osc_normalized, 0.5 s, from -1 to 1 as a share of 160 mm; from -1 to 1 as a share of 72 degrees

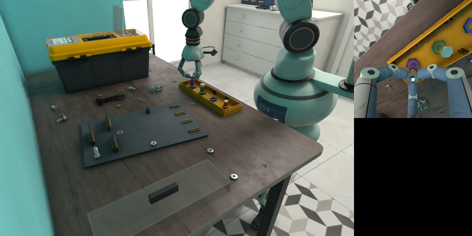R 246 -270 55, -2 -1 -100, 93 36 -2, 19, tips 0 -18 132, 15 9 132, -15 8 132. Base. Camera 835 505 453, -46 -71 -53, -83 55 -1

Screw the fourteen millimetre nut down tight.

[0.001, -0.002, -0.001, -0.021, -0.004, -0.832, 0.94, 0.000, 0.000, 0.000, 0.000, 0.000, 0.000, 0.000, 0.000, 0.000, 0.000, 0.000, 0.000]
